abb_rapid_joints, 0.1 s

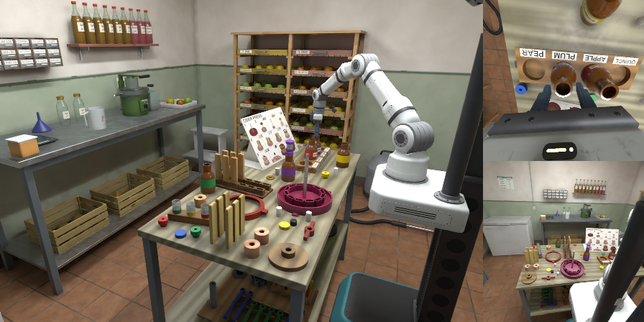R joints 44 47 77 0 56 -54, 525 -449 151, 0 0 -100, -17 99 0, 50. Torso joints 518. Base. Camera 135 1318 647, 42 -84 -35, -90 -45 0
MoveAbsJ [44.1,47.2,77.1,0.3,55.5,-53.9], vmax, fine, tool0;
g_MoveTo 49.6;
Set_torso [518.4];
Set_base [0.0,0.0,0.0];

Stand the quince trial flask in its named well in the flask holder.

MoveAbsJ [44.7,43.1,81.4,0.3,55.4,-54.6], vmax, fine, tool0;
g_MoveTo 55.6;
